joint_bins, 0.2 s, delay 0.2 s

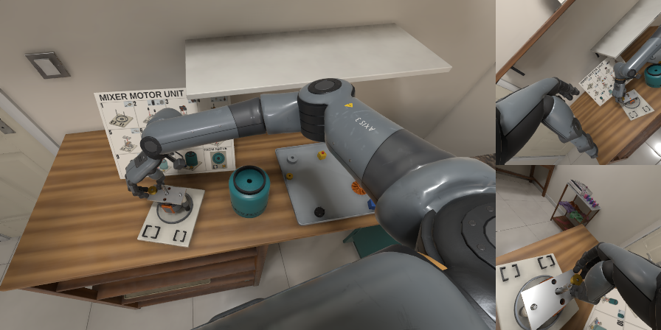R joints 73 26 -83 84 98 -43 -33, 523 126 1026, 0 0 -100, -9 100 0, 23, tips 14 28 123, 25 68 124, 6 65 123, -13 42 57. L joints 16 88 43 124 109 -104 25, 391 328 1486, 0 1 -100, -94 34 0, 96, tips 17 13 122, 29 -106 123, 6 -107 125, -18 -107 121. Torso joints 844. Base. Head -20 54. Camera 120 -25 1590, 56 -20 -80, -34 -94 0

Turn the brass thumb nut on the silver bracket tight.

128 128 128 128 128 128 128 98 128 131 129 128 128 128 128 125 128 128 128 130 128 128 128 128 128 128 128 255 128 128 128 128 128 128 128 128 128 128 128 128 128 128 128 128 128 128
